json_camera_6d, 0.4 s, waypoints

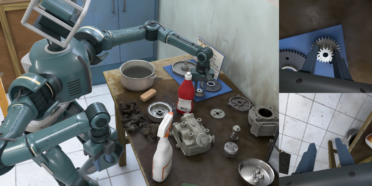R -120 231 1046, 1 79 61, 61 -49 63, 40. L 304 -13 1597, 0 79 61, -100 -2 2, 30. Base. Camera 1001, 0 -79 -61
{"right": {"position": [-0.120, 0.231, 1.046], "rotation": [-0.795, -0.364, 0.485, 0.606, -0.487, 0.629], "gripper": 0.040}, "left": {"position": [0.304, -0.013, 1.597], "rotation": [-0.032, 0.614, -0.789, -0.999, -0.023, 0.023], "gripper": 0.030}, "base": [0.000, 0.000, 0.000]}

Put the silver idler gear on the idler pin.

{"right": {"position": [-0.120, 0.231, 1.046], "rotation": [-0.795, -0.364, 0.486, 0.607, -0.487, 0.629], "gripper": 0.040}, "left": {"position": [0.301, -0.068, 1.592], "rotation": [-0.144, 0.608, -0.781, -0.990, -0.089, 0.113], "gripper": 0.000}, "base": [0.000, 0.000, 0.000]}
